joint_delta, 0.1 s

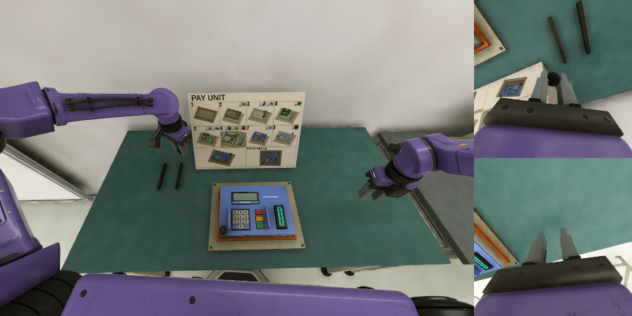R joints 170 39 -17 124 116 51 5, 380 -400 116, 0 0 -100, -10 -100 0, 30. L joints 125 38 41 98 -43 -75 33, 526 228 119, 0 0 -100, 49 87 0, 23. Torso joints 787. Base. Camera 123 4 634, 59 3 -81, 5 -100 0

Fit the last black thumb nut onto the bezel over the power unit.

R499501500500499498501500 L512414505528521548686477 T501 B500500500
